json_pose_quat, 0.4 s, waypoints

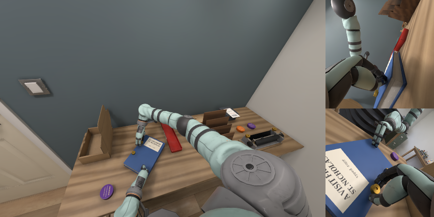R 511 -213 45, 0 0 -100, -56 83 0, 25, tips 12 20 104, 20 58 105, 6 57 106. L 354 -143 40, 63 -29 -72, -33 73 -59, 0, tips 11 -39 102, 18 -43 106, 3 -42 106. Base. Camera 109 -53 644, 62 -49 -61, -59 -81 5
{"right": {"position": [0.511, -0.213, 0.045], "rotation": [0.001, -0.295, 0.955, 0.000], "gripper": 0.025, "thumb": [0.012, 0.020, 0.104], "index": [0.020, 0.058, 0.105], "middle": [0.006, 0.057, 0.106]}, "left": {"position": [0.354, -0.143, 0.040], "rotation": [0.282, -0.268, 0.887, -0.249], "gripper": 0.000, "thumb": [0.011, -0.039, 0.102], "index": [0.018, -0.043, 0.106], "middle": [0.003, -0.042, 0.106]}, "base": [0.000, 0.000, 0.000]}

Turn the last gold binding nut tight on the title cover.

{"right": {"position": [0.511, -0.213, 0.044], "gripper": 0.002, "thumb": [0.013, 0.031, 0.103], "index": [0.019, 0.051, 0.104], "middle": [0.005, 0.047, 0.104]}, "left": {"position": [0.354, -0.142, 0.035], "rotation": [0.281, -0.268, 0.888, -0.245], "thumb": [0.013, -0.041, 0.102], "index": [0.017, -0.035, 0.103], "middle": [0.004, -0.037, 0.104]}}
